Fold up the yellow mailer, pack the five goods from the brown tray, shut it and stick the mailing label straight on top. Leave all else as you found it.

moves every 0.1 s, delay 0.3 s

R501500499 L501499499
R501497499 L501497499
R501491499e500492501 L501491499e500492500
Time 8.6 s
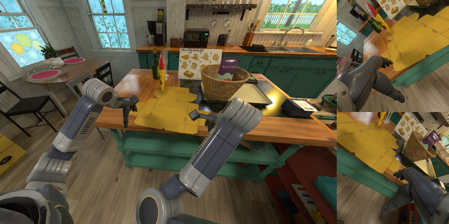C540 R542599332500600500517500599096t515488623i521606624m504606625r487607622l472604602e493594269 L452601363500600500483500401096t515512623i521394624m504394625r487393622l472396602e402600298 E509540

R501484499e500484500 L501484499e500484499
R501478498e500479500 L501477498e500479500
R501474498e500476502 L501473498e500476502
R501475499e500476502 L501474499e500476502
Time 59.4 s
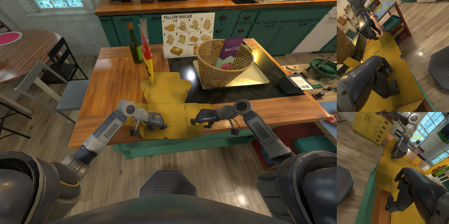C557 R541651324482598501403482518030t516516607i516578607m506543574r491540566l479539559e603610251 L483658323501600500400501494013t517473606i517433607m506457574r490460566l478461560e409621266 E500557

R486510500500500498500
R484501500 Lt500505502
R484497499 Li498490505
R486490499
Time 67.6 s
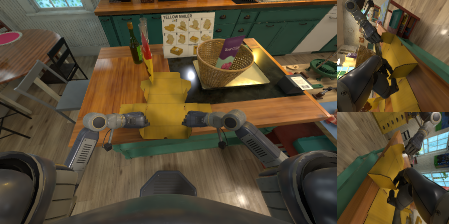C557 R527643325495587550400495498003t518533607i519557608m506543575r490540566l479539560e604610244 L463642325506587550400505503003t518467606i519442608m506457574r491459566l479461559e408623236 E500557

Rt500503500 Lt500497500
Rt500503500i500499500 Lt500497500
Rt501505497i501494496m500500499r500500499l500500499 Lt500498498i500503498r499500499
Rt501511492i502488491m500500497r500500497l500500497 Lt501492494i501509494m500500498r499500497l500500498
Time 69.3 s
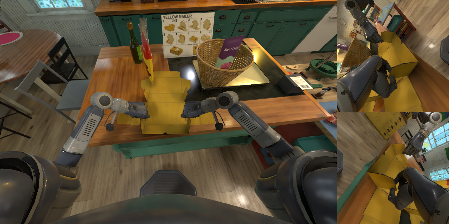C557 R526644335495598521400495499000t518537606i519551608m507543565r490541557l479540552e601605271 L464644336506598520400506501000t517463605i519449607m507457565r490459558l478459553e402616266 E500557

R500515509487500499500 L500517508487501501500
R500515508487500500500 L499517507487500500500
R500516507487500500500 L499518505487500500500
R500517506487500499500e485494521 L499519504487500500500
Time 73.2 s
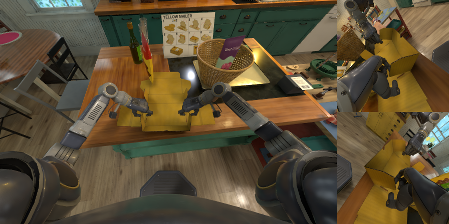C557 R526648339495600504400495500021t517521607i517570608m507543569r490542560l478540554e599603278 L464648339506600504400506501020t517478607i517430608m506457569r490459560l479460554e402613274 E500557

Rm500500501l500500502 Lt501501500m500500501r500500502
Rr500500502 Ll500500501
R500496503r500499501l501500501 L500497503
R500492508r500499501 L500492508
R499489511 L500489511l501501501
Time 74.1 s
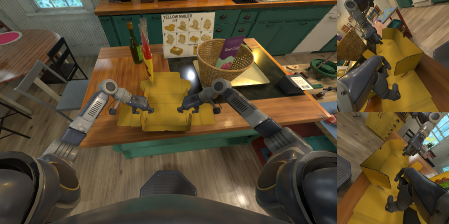C557 R526645343495600504400495500030t516516607i516578608m507543574r490540566l479539559e598601282 L464645343506600504400506501030t516484607i516422608m506457574r490460566l479461559e402610279 E500557

R527483507498507501500 L473483505499492499500
R537492506498510502500 L463492503498489499500e488497488
R542502505498510501500 L458502502498489499500e488499485
R543513503498507501500 L457513500498491499500e492502484
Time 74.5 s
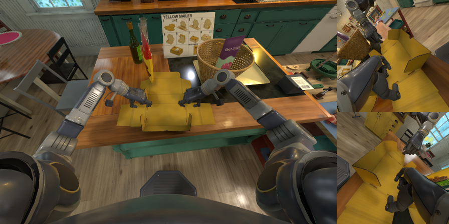C557 R529637347495600504400495502030t516516607i516578608m507543574r490540566l479539559e600596285 L461637347505600504400505499030t516484607i516422608m506457574r490460566l479461560e400606282 E500557

R541524501 L459524498e496504486
R540531499500501500500 L461531497500499500500e498504489
R539533498 L461533497
R528524498 L472524497
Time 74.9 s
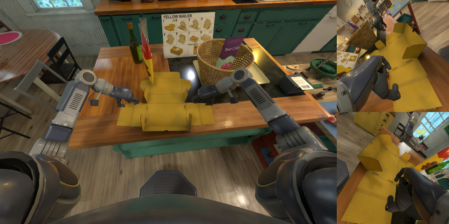C557 R547638350493600502402493516030t516516607i516578608m507543574r490540566l479539559e604597278 L443638349507600501402507483030t516484607i516422608m506457574r490460566l479461560e395606275 E500557

R512510499500500499500 L488510498
hold
hold
R500500499 L501500499
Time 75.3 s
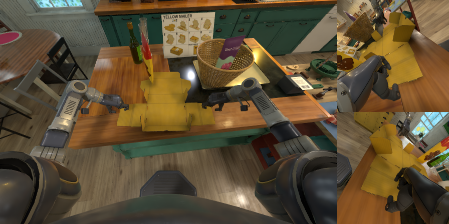C557 R562651349492600501402492517030t516516607i516578608m507543574r490540566l479539559e605600272 L427651348508600501402508482030t516484607i516422608m506457574r490460566l479461560e395608271 E500557

R502506499 L502506499
R503513500 L504513500
R503516501 L504516501
R503515501 L505515500
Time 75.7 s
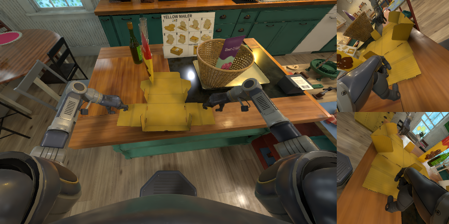C557 R563652350493600501402493517030t516516607i516578608m507543574r490540566l479539559e605600273 L427652348507600501402507482030t516484607i516422608m506457574r490460566l479461560e395608271 E500557

R498509500e499500503 L507509500
R492502499 L509502499
R490502499 L511502499
R490502499 L510502500
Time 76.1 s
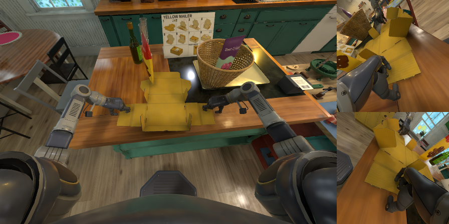C557 R565658350493600501402493517030t516516607i516578608m507543574r490540566l479539559e603602273 L428658349507600501402507482030t516484607i516422608m506457574r490460566l479461560e397610271 E500557

R493502499
R495500499 L505501499t500499500
R495493499 L505493499
R494484499t501502499 L505484499t500498499e495495501
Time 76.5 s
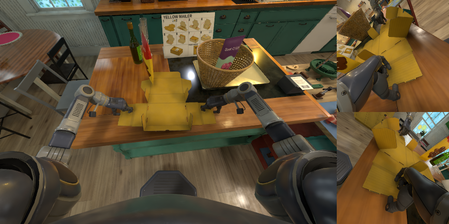C557 R562658351494600502402494517031t515515607i516578608m507543574r490540566l479539559e603602274 L432658349506600502402506482031t516485607i516422608m506457574r490460566l479461560e398611272 E500557

R492478498 L507478499t501497498
R489477497t501504498 L510477498t501496498
R486479497 L514479498t501495498
R483482498t501505497 L517482498t501495498
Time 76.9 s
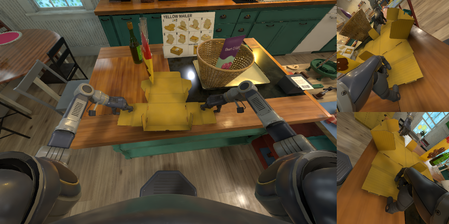C557 R561655350494600501402494517032t515514608i516578608m507543574r490540566l479539559e603601273 L432655349506600501402506482032t515487608i516422608m506457574r490460566l479461560e397609271 E500557

R479485498e500495506 L520486499
R476489498e499496506 L523490499t501495498
R474495498t501504498 L526495499
R473501498 L528501499t502496498
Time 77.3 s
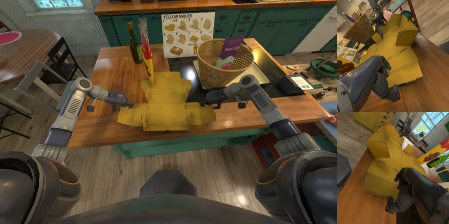C557 R557645351494600502402494517031t516515607i516578608m507543574r490540566l479539559e605598275 L437645349506600502402506482031t515485607i516422608m506457574r490460566l479461560e396607274 E500557

R473506498 L528506500
R477509499t502499500 L523510500
R498502501t501498500 L502510499t502504502
R518499500t500498500 L480509498t501507503e495499494
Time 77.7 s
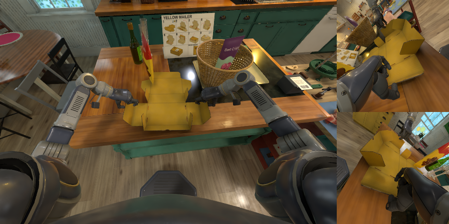C557 R547641351494600502402494517026t516520605i516578608m507543574r490540566l479539559e603598280 L446640351506600503402506482025t515479605i516422608m506457574r490460566l479461560e398608278 E500557

R527501499t500497500 L470511498t500509503
R524502501e506496495 L472513499t500511503
R509491507502498500500t500498500e504491505 L489501504501502499500t500508502
R494478513504496499500t499498500 L507482513504503500500t500506501
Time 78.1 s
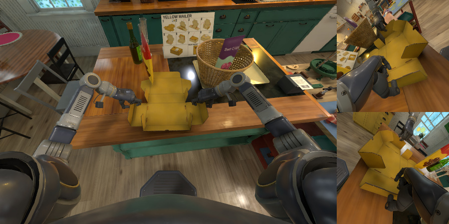C557 R549643351493600501402493517028t517518606i516578608m507543574r490540566l479539559e603599277 L444640350506600502402506482023t517477604i516422608m506457574r490460566l479461560e395607275 E500557

R478478521507494499500t499498500 L522477523507505501500t499500500
R466484529509493499500t499499500 L532482531509508502500t499498499
R461487533510492498500 L536487534510509502500t499497499
R462490533510492498500e477486533 L536490534510508501500e517484533
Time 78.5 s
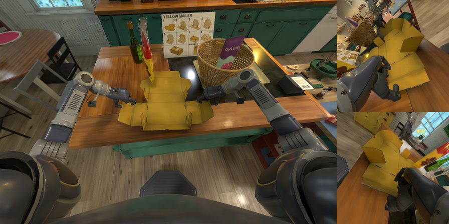C557 R551637355494600505401493512029t517516607i516578608m507543574r490540566l479539559e603594281 L442637354506600506401507486033t517487608i516422608m506457574r490460566l479461560e396604280 E500557

R463499525507495499500e477491527 L535498527507505501500e518488527
R467506517504498500500e477498520 L532506518504502501500e518495520
R481505508 L519506508
L506501501
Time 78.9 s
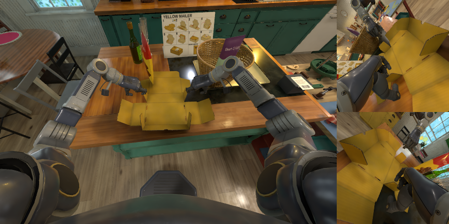C557 R534633370495598518400495499030t516516607i516578608m507543574r490540566l479539559e594590296 L458633369505598518400506499030t516484607i516422608m506457574r490460566l479461560e404598294 E500557

R500499498501500500500
hold
R500501499t500503500i500496500 L499501499t501497500i501504500
R499508503t501509500i501492500 L495505502t501491500i501508500
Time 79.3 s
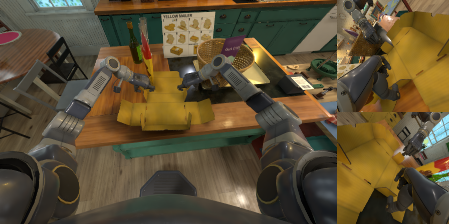C557 R527634374495598520400495498030t516516607i516578608m507543574r490540566l479539559e590590298 L465634373505598520400505500030t516484607i516422608m506457574r490460566l479461560e407597296 E500557

R498515506500499500500t500505499i500495499m500500499r500500499 L491509503t501495499i501505499m500500499r500500499l500500499
R499517504t500501500i500498500m499500500r500501500 L493511502t500498500i500502500m500499500r499500500l500499500
R499516500t500501500i500495500r500501500 L496511501t500499499i500504500l500499500
R500510498m500500501r500500501 L498511499t500499500m500500501r500500501l500500501
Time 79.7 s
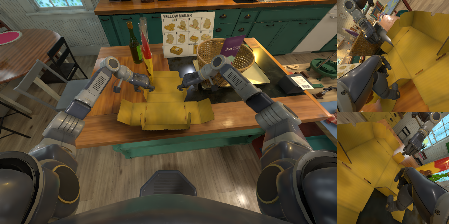C557 R527637375495598521400495498022t516521607i517573608m507543574r490540566l479539559e588591299 L464636374505598520400505500022t516479607i517428608m506457574r490460566l479461560e407598296 E500557

L500511499t500498500
Rt500502499 L500507499
Rt501507497i501493497m500500498r500500498l500500499 Lt501492498i501507497m500500498r500500498l500500498
Rt501502500i500501500m500501500r500500499l500500501 Lt501498500i500501500m500500499r500500499l500500499
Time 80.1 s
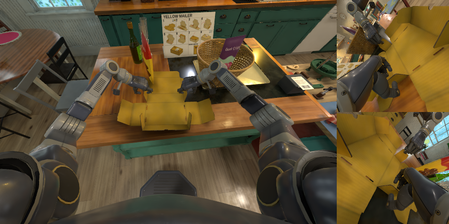C557 R527643375494598521400495497018t516523607i517568608m506543574r490540566l479539559e587593299 L462641374505598520400505500018t517477606i517432607m506456574r490460566l479461560e408599296 E500557

Rt500502500i500498500l500500499 Lt500497499i500503499
Rt500501502i500498502m500500501r500500501l500500501 Lt500500501i500502502m500500501r500500501
Rt500504501 Lt500497500i500504501
Rt501504500i501495500 Lt500496501i500504501
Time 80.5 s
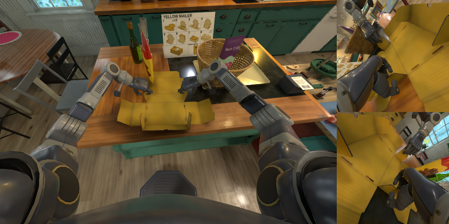C557 R527643375495598521400495497013t517527605i518565607m506544574r490540565l479539559e587593299 L462643374505598520400505500012t517473606i518435606m506457573r490460565l478461559e408600295 E500557

Rt501505500i501495500 Lt501496500i501505500
Ri500495500 Lt501496500i501505500
Ri500495500 Lt500497500i500505500
Rt500502500i501495500 Lt500497500i500505500
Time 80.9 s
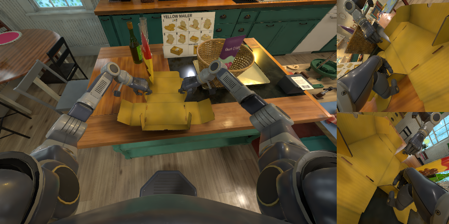C557 R527643375495598521400495497007t517530607i518561608m506543574r490540566l479539560e587593299 L462643374505598520400505500007t517470606i518439608m506457574r490460566l478461559e408600295 E500557

Rt500503500i501495500 Lt500497500i501505500
Rt500503500i501495500 Lt500497500i501505500
Rt500504500 Lt500497500
Rt500504499 Lt500497500
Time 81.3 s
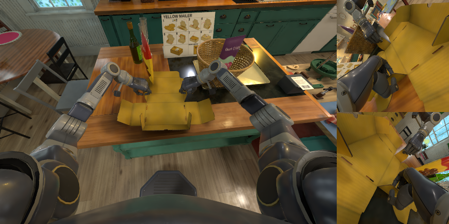C557 R527643375495598521400495497001t518534607i519555608m506543574r490540566l479539560e587593299 L462643374505598520400505500000t518466606i519445608m506457574r490460566l478461559e408600295 E500557

Rt500502498i500497498 Lt500498498i500503498
Rt501508495i502491494m500500498r500500498l500500498 Lt501492494i502509493m500500498r500500498l501500498
Rt502514491i503485489m500500497r500500497l501500497 Lt502486491i503515489m500500497r500500497
Rt502516490i504484488m500500497 Lt502484490i504516488m500500497l501500497
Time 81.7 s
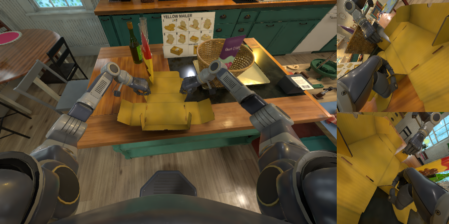C557 R527643376495598521400495497000t518537607i519552609m506543574r490540566l479539560e587593299 L462643374505598520400505500000t518463607i519448609m506457574r490460566l478461559e408600295 E500557

Rt502517490i504483488m500500497r500500497l501501497 Lm500500497r500500497
Rm500500497r500500497 Lm500500497r500500497l501500498
Rm500500497l500500498 Lt502484490m500500497l500500498
Rt502517489m500500497r500500497l500500498 Lm500500497r500500497l500500498
B500501500
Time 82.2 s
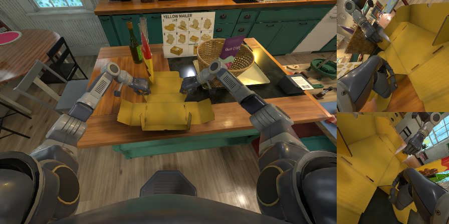C557 R527643375494598521400495497000t518537606i519551608m506543571r490540563l479539557e587593299 L462643374505598520400505500000t518463605i519449607m506456571r490460563l479461556e408600295 E500557

Ri504483487m500500497r500501497l500501498 Lm500500497r500499497l500499498 B500507504
B499520511
Rm500500497r500501498l500501498 Li504516488m500500497l500499498 B499533519
Lm500499498r499499498 B498544525
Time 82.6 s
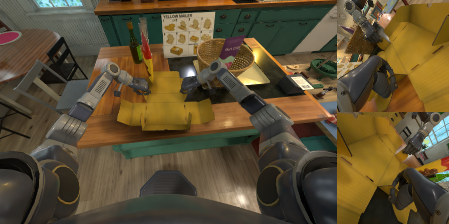C557 R527643375494598521400495497000t518537606i519551608m507543567r490540560l479540554e587593299 L462643374505598520400505500000t518463606i519449607m507456567r490460560l479461554e408600295 E500557

B497552529
R498499499m500501499r499501499l500501499 B497556531
Lm500499499r500498499l500499499 B497556530
B497551528
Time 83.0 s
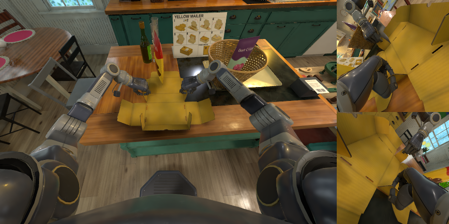C557 R525643375494598521400494497000t518537606i519551608m507543564r490541557l478541552e585593299 L461643374505598520400505500000t518463606i519449607m507456564r490459557l479460552e406600295 E500557

Rm500501499r500502499 B498543524
B499532519
B499519511
hold
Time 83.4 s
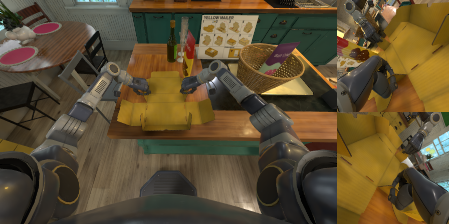C557 R527643375495598521400495497000t518537606i519551608m507544563r490542556l478542551e588593299 L463643374506598520400506500000t518463606i519449607m507455563r490457556l478459551e409600295 E500557

hold
hold
hold
hold
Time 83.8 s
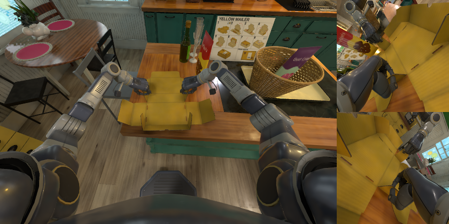C557 R528643376495598521400495497000t518537606i519551608m507545562r490543556l478542551e589593299 L463643374506598520400506500000t518463606i519449607m507455563r490457556l478459551e410600296 E500557

hold
hold
hold
hold
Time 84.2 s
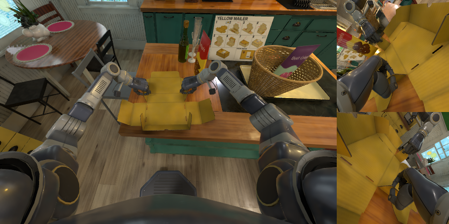C557 R527643376494598521400495497000t518537606i519551608m507545562r490543556l478542551e587593299 L462643374505598520400505500000t518463606i519449607m507455563r490457556l478459551e408600295 E500557

R501499499500500500500
R499500498501500500500 L501500498
R498502494502500500500 L504502496502499500500
R499504489504501500500 L506503493504499501500
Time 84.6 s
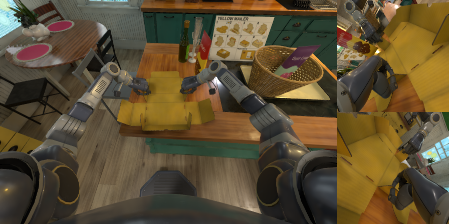C557 R527643376494598521400495497000t518537606i519551608m507545562r490543556l478542551e586593299 L462643374505598520400505500000t518463606i519449607m507455563r490457556l478459551e408600295 E500557

R500504486507501499500 L504503487506500501500
R500505484508500499500 L502504484508500501500
R500506483508499500500 L501505483509500501500
R500507484508500500500 L501506483509500500500
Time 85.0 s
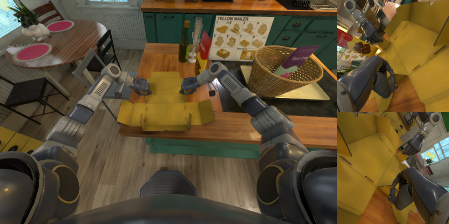C557 R526643374494597524400494497000t518537606i519551608m507545562r490543556l478542551e589595296 L464643373505597524400505499000t518463605i519449607m507455563r490457556l478459551e408602294 E500557

R500509484508500500500 L501508483509501500500
R500509485507500500500 L501509485508501501500
L501509491
R499508496
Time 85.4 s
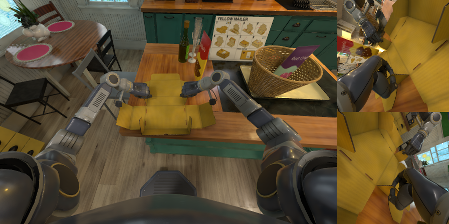C557 R526643369494593537400495497000t518537606i519551608m507545562r490543556l478542551e594600288 L464643368505593537400505500000t517463605i519449607m507455563r490457556l478459551e405609284 E500557

hold
R499508497500499499500
Re501500500
Lt503484492
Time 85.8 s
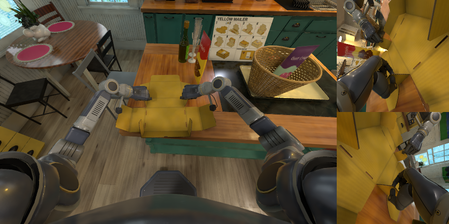C557 R526643367494590544400495497000t517537606i519551607m507545562r490543556l478542551e595604283 L464643366505590544400505500000t517463605i519448607m507455563r490457556l478459551e405613279 E500557

hold
hold
R498504497t502512494i503489493 L500504498t502490495i502511493
R498501497t500503499i500497499 L500501498t501498499i501503499
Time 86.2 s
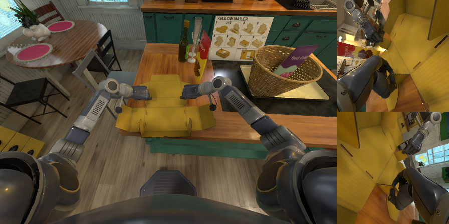C557 R527643367494590544400495496000t517537606i519551607m507545562r490543556l478542551e596603283 L464643365505590544400505500000t517463605i519448607m507455563r490457556l478459551e405613278 E500557

R498500498499500500500t500499500i500501500 L500500498t500501500i500499500
R499500498499500500500t500497500i500502500 L500500497499500500500t500503500i500497500
R500499497494500500500t500496501i499504500 L499499496494500500500t500504500i499496500
R501497495488500500500t500494500i499507500m500500501r500499501l500500501 L499497496488500500500t500506501i499493500m500500501r500500501l500500501e496485517
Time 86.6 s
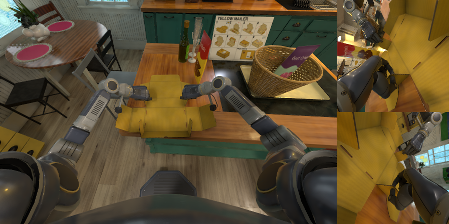C557 R526643366494590543400495496000t517536606i519551608m507545562r490543556l478542551e596603283 L464643365504590543400505501000t517463605i520449607m507455563r490457556l478459551e405612278 E500557

R501496496485501499500t500494501i498510500m500499505r500498503l501498503 L498496498485500500500t500505501i498491500m500501505r500502504l500501503
R500496497485501499500t500498500i499508500m500498507r500498507l501497504 L498496498486501499500t501502501m500502507r500501503l501503504
R500497498491500500500t500501500m500499508r500500505l500499503 L499497498491500499500m500502507r500502506l501502505
Rm500500506r500499503l500499502 L500498498497500500500m500500506r500501505l500501503
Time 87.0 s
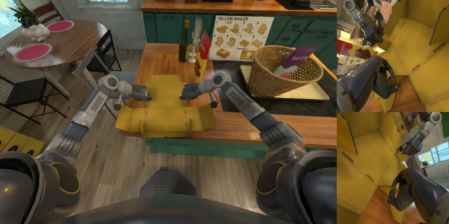C557 R527642364494595531400495497005t517531606i519557608m507545563r490543556l478542551e595600286 L464642363504595531400504500004t517468605i519443607m507455563r490457556l478459551e404610281 E500557

Rm500500505r500500502l500500502 Lm500500505r500500504l500500502
Rm500500502r500500502 Lm500500502r500500502l500500502
Rt501504500i501496500m499500502r500499504l501500504 Lt500496500i501504500m500500502r500500503l501500503
R500501498t501505500i501495500 L500501498t500495500
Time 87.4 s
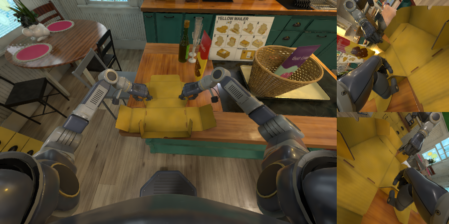C557 R527642363494598521400495498007t517531606i518563608m507544572r490541562l478539556e594597290 L463642362505598521400505500007t518469606i518437608m507456572r490459563l478461556e404605286 E500557

Li501505500
R500500498i500495500 L499500498i500505500
Ri500495500 Li500505500
Rt499501500i500495500 Lt500499500i500505500
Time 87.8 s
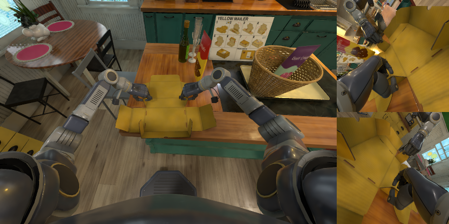C557 R527642363494598521400495498001t518535606i519559608m506543574r490540566l479539559e594597290 L463642362505598521400505500001t518465606i519441608m507456574r490459566l479461559e404606286 E500557

Rt500502500i501495500 Lt500498500i501505500
Rt500503500 Lt500497500
Rt500503500i500497499 L500500499t500500501i500501500
R500501498t500502498i500496498 L500502499t501495497i501505497m500500499r500500499l500500499
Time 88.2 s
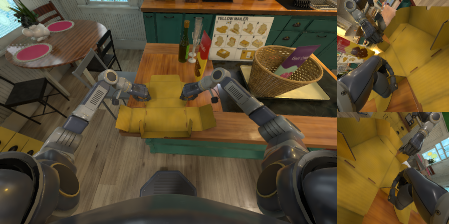C557 R527642363494598521400495498000t517537606i519554608m506543574r490540566l479539560e594598290 L463642362505598521400505500000t518463606i519447608m507456574r490459566l479461559e404606286 E500557

R500503498501500500500t501508494i502490493m500500497r500500497l500500498 L500504498501500500500t501489492i502511492m500500497r500500497l500500498
R500503495506500500500t502514490i503485489 L501503495506500500500t502484489i503515489l501500497
R500502491512500500500t503516490i504485489m500500497r500500497l501500497 L500502491512500501500m500500497r500500497
R500502489514500500500i503484489m500500497r500500497e509512477 L500503489514500501500t502484490i503515490m500500497r500500497l501499497
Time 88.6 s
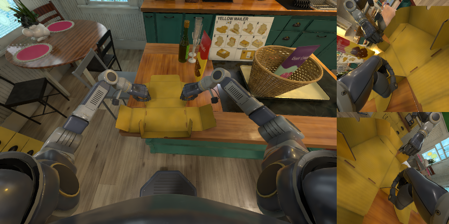C557 R527643363494598521400495498000t517538606i519552608m506543573r490540566l479539559e594598289 L463642362505598522400505500000t518462606i520448607m507456573r490459565l479461558e404606285 E500557

R501503489514500500500m500500497r500500497l501501498 L501503489514500500500m500500497r500500497
R501504490513500500500t502516490m500500497r500500497l500500498 L501504489513501500500m500500497r500500497l500500498
R500504490511500500500m500500497r500500497l500500498 L500504489511500501500m500500497r500500497l500500498
R500505488507500499500 L500505488507500501500
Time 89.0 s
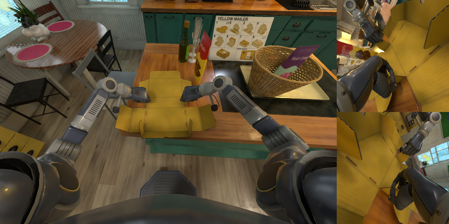C557 R526643360494592538400495497000t518538605i519552607m506544570r490540562l479539556e597602283 L463642360505592538400505501000t518462605i519448607m507456570r490459562l479460555e403611278 E500557

R500506487504500499500m500500497r500501497l500501498 L501506487504500501500m500500497r500499497l500499498
R500506491 L501506491
Rm500500497l500501498 L501505496500500500500m500500497
L500504499e497499500
